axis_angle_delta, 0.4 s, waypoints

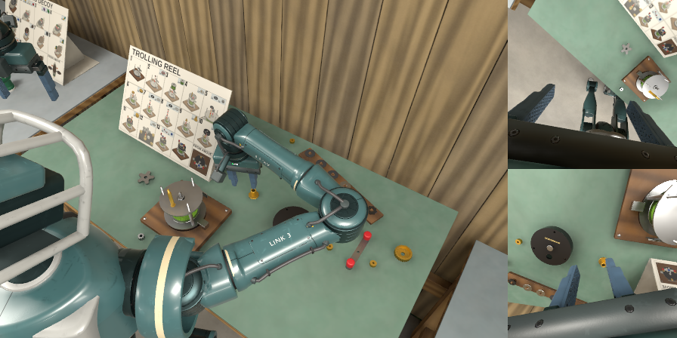R 400 -284 186, 6 -8 -100, 14 99 -7, 41. L 438 208 415, -1 0 -100, 0 -100 0, 110. Base. Camera -223 -403 990, 64 9 -77, 11 -99 -3

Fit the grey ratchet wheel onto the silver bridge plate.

right position: 1.4 -9.2 -2.0; rotation: 0.14 -0.15 -0.98 44.9
left position: 0.0 0.0 0.0
base: 0.0 0.0 0.0
